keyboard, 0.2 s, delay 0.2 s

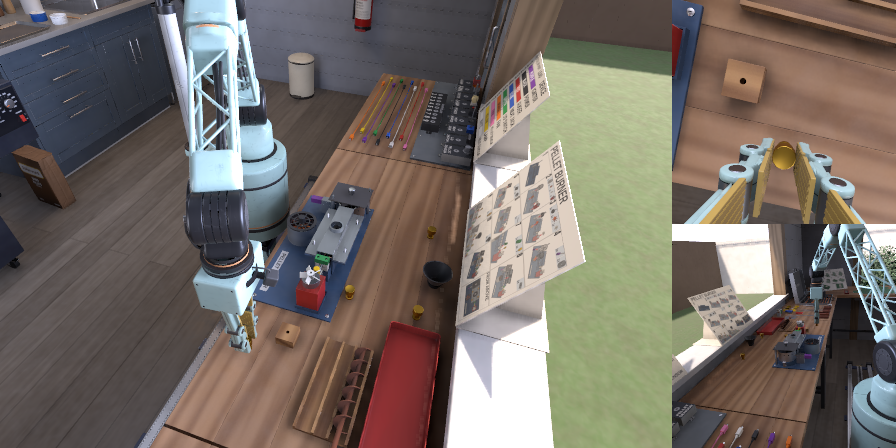R -170 754 475, 0 100 -1, -22 -1 -98, 24. Base. Camera 823, 2 66 75, 100 -3 0

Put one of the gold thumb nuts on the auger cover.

> d19 r23 w43 q15 x24
